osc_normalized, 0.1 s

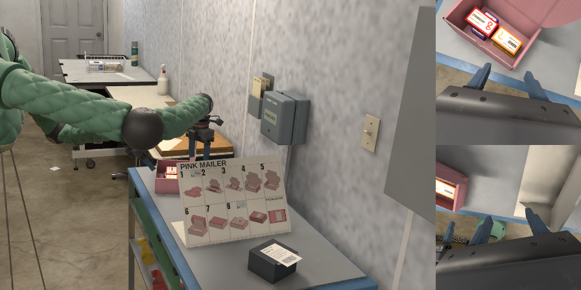R 814 -76 253, 0 0 -100, 49 -87 0, 68. L 652 146 141, 56 15 -82, 23 -97 -2, 70. Base. Camera 401 -1733 893, 27 91 -33, 96 -26 6

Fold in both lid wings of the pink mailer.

[0.004, 0.018, -0.001, 0.007, 0.002, 0.035, -0.24, 0.030, 0.043, 0.018, 0.020, 0.029, -0.076, -0.27, 0.000, 0.000, 0.000]
